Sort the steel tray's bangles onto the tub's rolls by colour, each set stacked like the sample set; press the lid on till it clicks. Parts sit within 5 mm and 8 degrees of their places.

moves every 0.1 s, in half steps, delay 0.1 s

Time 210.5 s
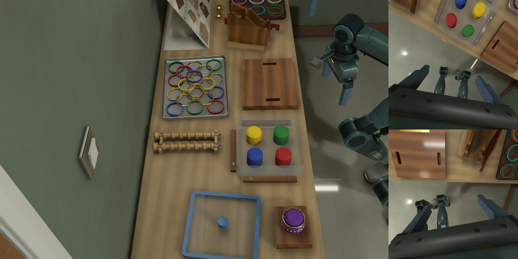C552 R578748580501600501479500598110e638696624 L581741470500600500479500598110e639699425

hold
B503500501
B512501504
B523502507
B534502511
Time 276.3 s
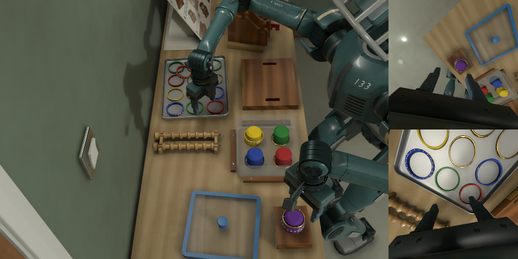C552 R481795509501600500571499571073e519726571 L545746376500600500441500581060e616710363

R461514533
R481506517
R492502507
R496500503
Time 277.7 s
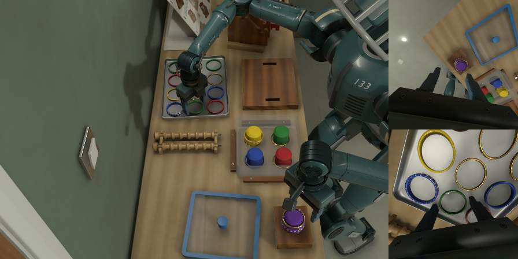C552 R474805515502600499572499570073e519732573 L545746376500600500441500581060e616710363

R500504500
hold
R500500500500500500486
R500500500
hold
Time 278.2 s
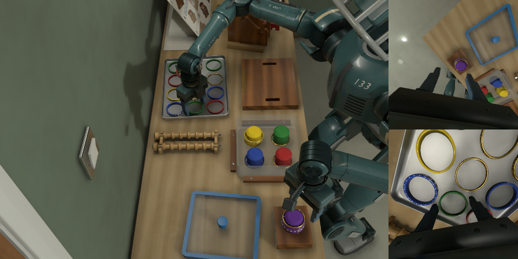C552 R474806515502600499572500570069e519732573 L545746376500600500441500581060e616710363

hold
R500496500
R509476496
R520452488
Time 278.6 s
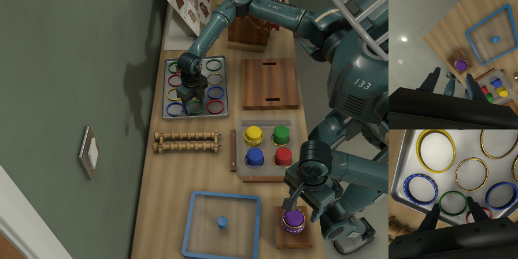C552 R474805515502600499572500570064e519732573 L545746376500600500441500581060e616710363

R548446474
R577452460e509472505
R589456450e506468497
R591462450
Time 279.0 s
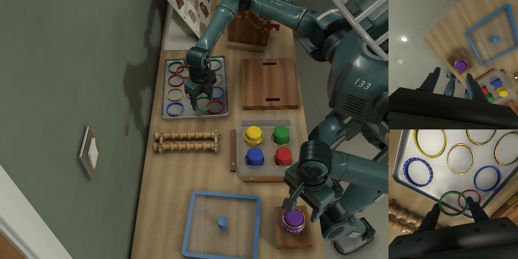C552 R486793508501600499572500570064e521725574 L545746376500600500441500581060e616710363

R594470449
R595478447502500501500
R598488446
R598494446e490474456
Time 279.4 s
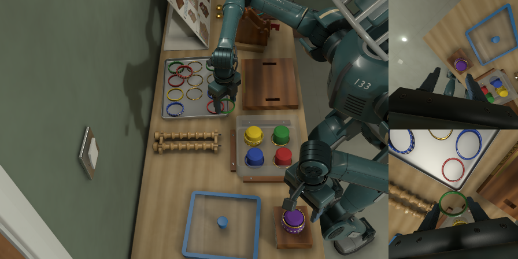C552 R504788498500600499572500569064e520722571 L545746376500600500441500581060e616710363

R598498446e489472449
R598498446e488474439
R598498446e489476428
R595500447e494474419
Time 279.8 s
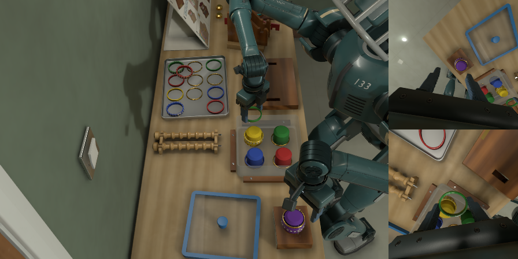C552 R526787486500600500572500569064e518716560 L545746376500600500441500581060e616710363

R586504451500500500500
R572510460
R543512476
R516512491
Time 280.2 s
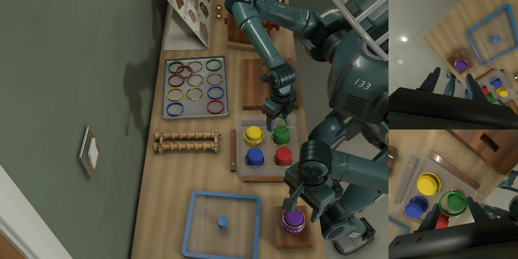C552 R545787476499600501572500569064e517711542 L545746376500600500441500581060e616710363

R503508499
hold
R498502499
hold
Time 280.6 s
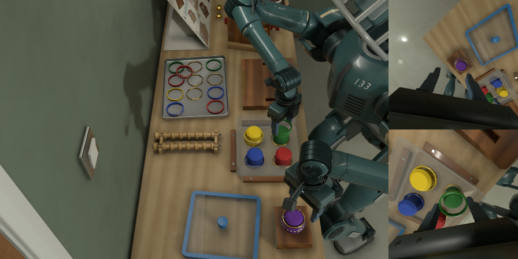C552 R547789475500600500572500569064e517711540 L545746376500600500441500581060e616710363

hold
hold
R500526500
R500552500
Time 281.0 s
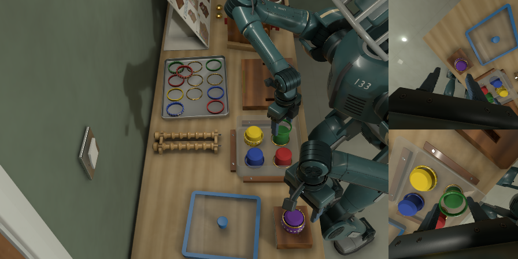C552 R547790475500600500572500569064e517711540 L545746376500600500441500581060e616710363

R500562500
R500558500
R500538500
R498516499500500500510
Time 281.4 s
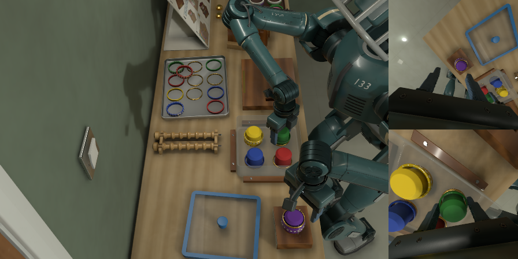C552 R547803475500600500572500570064e514718536 L545746376500600500441500581060e616710363

R500504500500500500508
R500502500
hold
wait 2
R500478500e506482506
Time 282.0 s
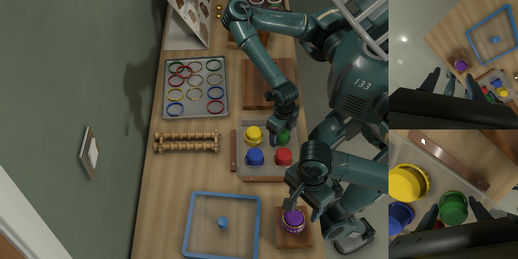C552 R547804475500600500572500570072e514719535 L545746376500600500441500581060e616710363

R499452502e510470515
R491430509e513466534
R476424519e515468552
R453448536
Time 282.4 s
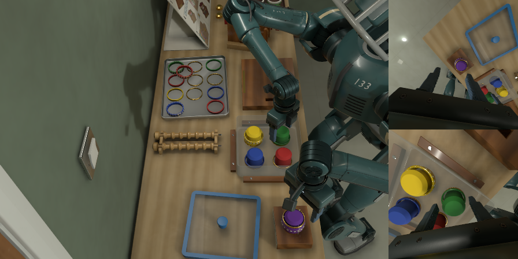C552 R546795476500600500572500569072e515714539 L545746376500600500441500581060e616710363

R431480551
R420498559
R417502560
R420502559
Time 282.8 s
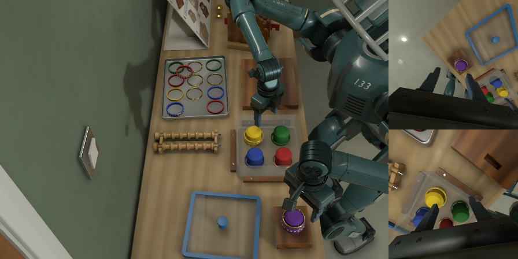C552 R532788486500600500572500570072e518715557 L545746376500600500441500581060e616710363

R420504559e519518565
R420508559
R420512559
R421522557
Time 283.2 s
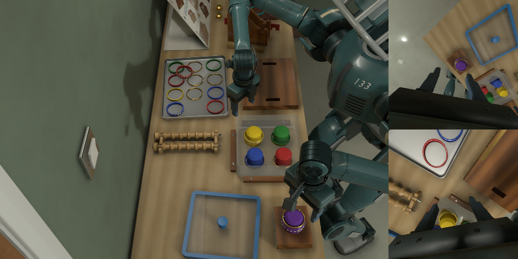C552 R515789499501600500572500570072e521720573 L545746376500600500441500581060e616710363

R426532553
R434534550
R443532542
R462520527
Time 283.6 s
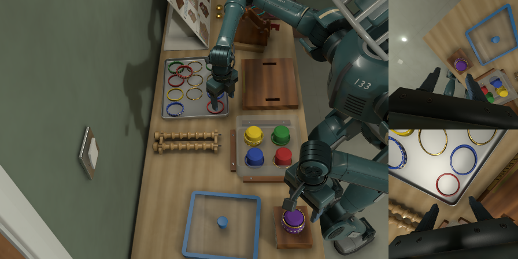C552 R497796512501600500572499570072e524728581 L545746376500600500441500581060e616710363

R481510514
R493504505e501494498
R496502503
R498500499
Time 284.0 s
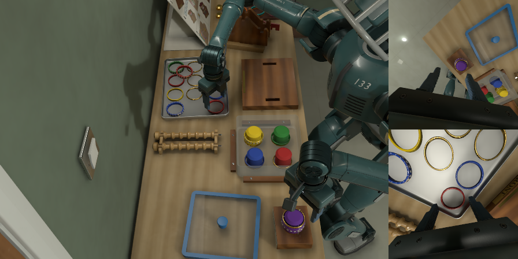C552 R493798515501600500572499570072e525728581 L545747376500600500441500581060e616711363

hold
hold
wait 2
R500512500498498499500
R500526500496498498500
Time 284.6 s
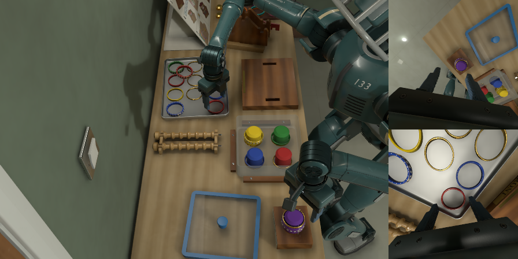C552 R493798515500600500572500570072e524728581 L545746376500600500441500581060e616710363

R500530500496500498500
R500528500
R500520500
R500510500
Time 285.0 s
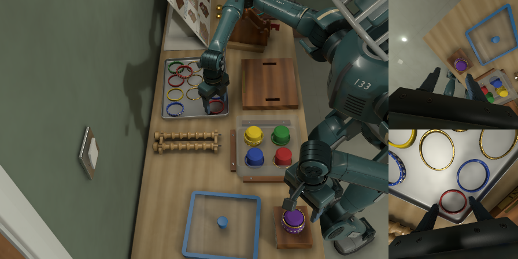C552 R493805515502600498571500570072e524731581 L545746376500600500441500581060e616710363

hold
R500500500
R500500500500500500487
hold
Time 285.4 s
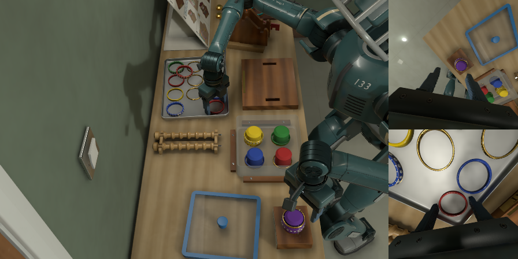C552 R493805515501600498571500570069e524731581 L545746376500600500441500581060e616711363

R500500500
hold
R500496500
R502478496
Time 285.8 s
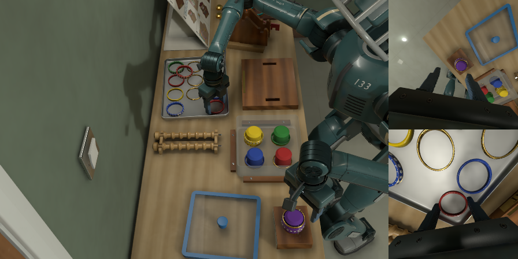C552 R493805515501600498571500570064e524731581 L545746376500600500441500581060e616711363

R508456490
R524442472
R542436452
R551444441503500499500e488462464
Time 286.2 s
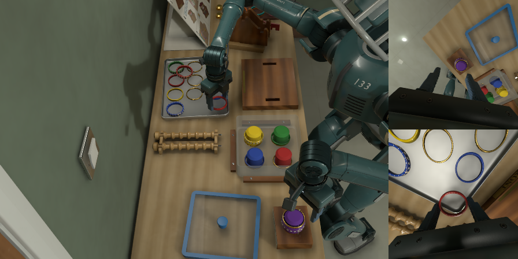C552 R497795510501600498571501570064e524728581 L545746376500600500441500581060e616711363

R556456435e486458456
R559472430
R564486425500500500500
R565496424
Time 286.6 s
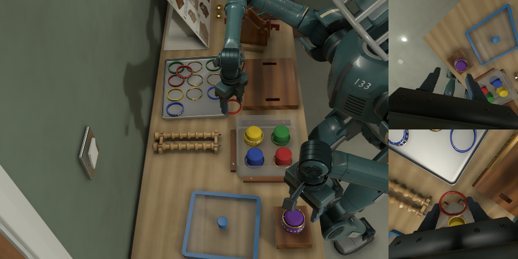C552 R509787496501600499572500570064e521720571 L545746376500600500441500581060e616710363

R565498424
R565500424e487478420
R566500422
R565500424500500500500
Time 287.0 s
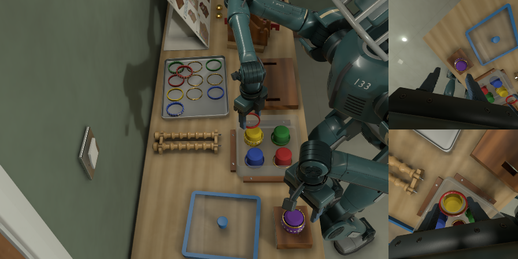C552 R523786479501600500572500570064e517715554 L545747376501600500441500581060e616710363

R564500425
R564498425
R564500425500500500500e512486406
R556506435
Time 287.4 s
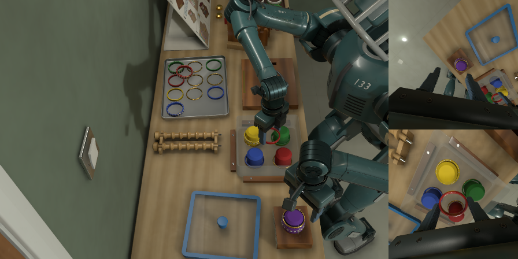C552 R538786462501600500572499570064e516712534 L545746376500600500441500581060e616711363

R545510447
R526514469
R511512488
R502508496
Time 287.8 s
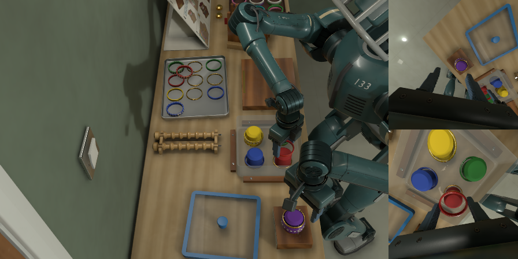C552 R546788452500600501572499570064e519712519 L545746376500600500441500581060e616710363

R500504500
hold
hold
R498526499
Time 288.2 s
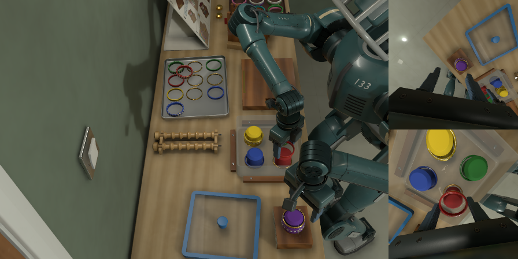C552 R546789452501600500572499570064e519712519 L545746376500600500441500581060e616710363

R499552497
R501562498
R500558500
R500538500
